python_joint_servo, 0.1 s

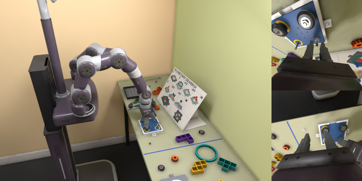R joints 0 18 51 85 0 26 -1, 420 -188 120, 0 0 -100, -1 100 0, 48. L joints -29 50 32 70 -2 6 1, 519 -64 52, 32 -17 -93, 49 87 0, 24. Torso joints 775. Base. Camera 122 -1259 1040, 19 83 -52, 97 -23 -2
right.servo_j([-0.003, 0.315, 0.889, 1.489, 0.008, 0.448, -0.011])
right.gripper.move(0.048)
left.servo_j([-0.506, 0.881, 0.559, 1.220, -0.027, 0.106, 0.022])
left.gripper.move(0.024)
torso.move(0.775)
base.move(0.000, 0.000, 0.000)

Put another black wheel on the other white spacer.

left.servo_j([-0.503, 0.780, 0.558, 1.287, -0.015, 0.141, 0.009])
